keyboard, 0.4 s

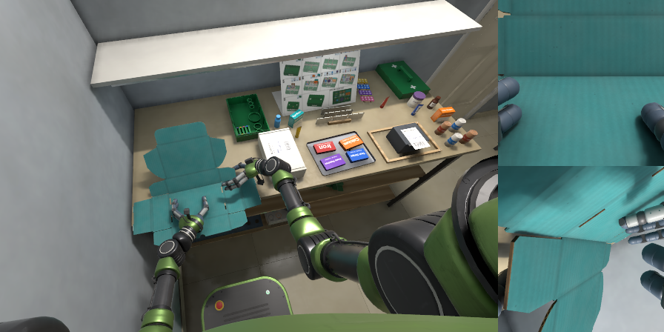R -84 858 471, -87 47 -12, -10 -42 -90, 94, tips 0 -56 145, 12 55 146, -12 55 146. L -242 888 377, -24 32 92, 97 9 22, 95, tips 0 57 145, 12 -55 146, -12 -55 147. Base. Head -13 58. Camera 1707, 0 85 52, 100 0 0

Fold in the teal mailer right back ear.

R> a5 r22 s38 k1 l3 L> thumb 0 -1 0
